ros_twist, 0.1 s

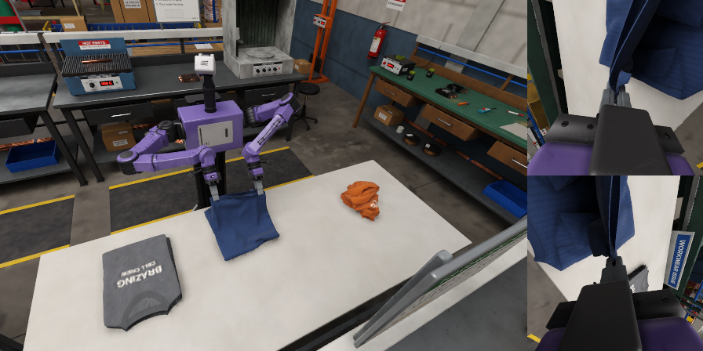R 501 -123 1012, 60 0 -80, 80 0 60, 4. L 536 94 1002, 61 0 -80, -80 0 -61, 8. Base. Camera 1308 -318 1909, -65 36 -67, 42 90 7

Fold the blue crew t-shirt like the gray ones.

right_twist: {linear: {x: -0.069, y: 0.002, z: -0.083}, angular: {x: 0.00, y: 0.05, z: -0.01}}
right_gripper: {position: 0.000}
left_twist: {linear: {x: -0.074, y: -0.001, z: -0.080}, angular: {x: 0.00, y: 0.00, z: 0.00}}
left_gripper: {position: 0.007}
cmd_vel: {linear: {x: 0.000, y: 0.000}, angular: {z: 0.00}}
